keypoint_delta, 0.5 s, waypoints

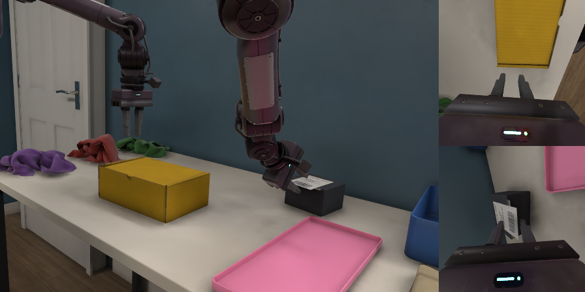R 223 246 842, 60 57 56, -42 82 -39, 35. L -241 160 959, 1 100 0, -62 0 -79, 28. Base. Camera 330, 1 19 98, 100 -6 0

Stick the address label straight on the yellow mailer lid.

R502491501486529487515472514 B500500500
